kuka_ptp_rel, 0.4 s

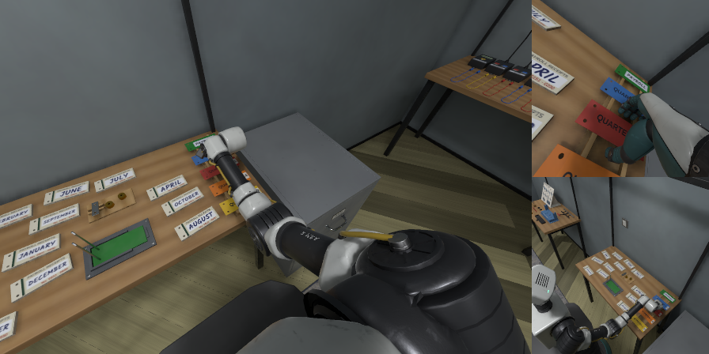R joints 39 1 62 5 -63 1, 651 -230 31, -1 7 -100, 100 -1 -1, 68, tips 15 5 124, 21 88 126, 4 88 125, -12 89 122, -28 90 109. Torso joints 360. Base. Head -34 49. Camera 71 -47 662, 52 -37 -77, -56 -83 2

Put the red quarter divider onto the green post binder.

PTP_REL {A1 -0.18, A2 -0.02, A3 -0.63, A4 0.01, A5 0.82, A6 -0.06}
GRIP(52.3)
SET_thumb({thumb_x 0.0, thumb_y 5.4, thumb_z 0.1})
SET_index({index_x 0.0, index_y -6.3, index_z 0.0})
SET_middle({middle_x 0.0, middle_y -4.8, middle_z 0.0})
SET_ring({ring_x 0.0, ring_y -6.9, ring_z 0.0})
SET_little({little_x 0.1, little_y -7.6, little_z 0.2})
